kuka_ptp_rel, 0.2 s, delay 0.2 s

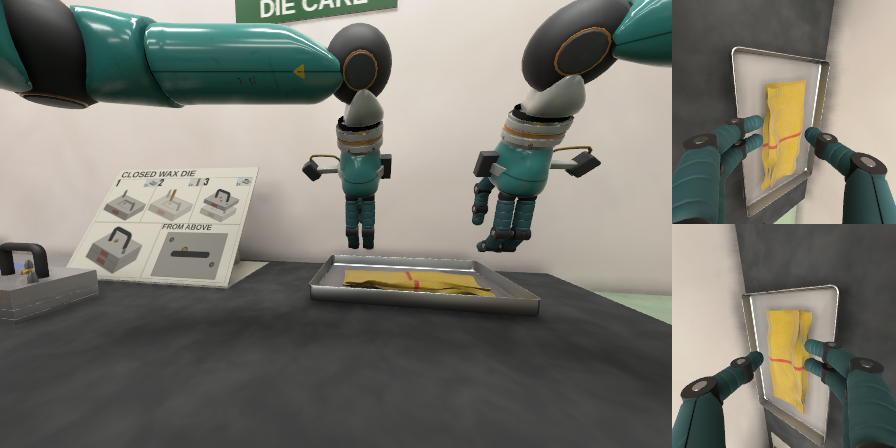R joints 100 66 -70 112 63 -77 -107, 591 -169 131, 58 0 -81, -81 1 -58, 45, tips 0 -31 145, 12 30 147, -12 30 147. L joints 107 44 -73 101 -119 84 81, 588 30 130, 57 -1 -82, 82 -1 57, 45, tips 0 32 145, 12 -31 147, -12 -31 147. Torso joints 437. Base. Camera 195 14 178, 98 16 -10, 16 -99 0

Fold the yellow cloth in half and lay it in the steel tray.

R: PTP_REL {A1 0.44, A2 0.32, A3 0.36, A4 0.36, A5 0.60, A6 -0.51, A7 -0.04}
R: GRIP(44.7)
L: PTP_REL {A1 0.40, A2 0.29, A3 0.40, A4 0.42, A5 0.51, A6 0.54, A7 0.03}
L: GRIP(44.9)
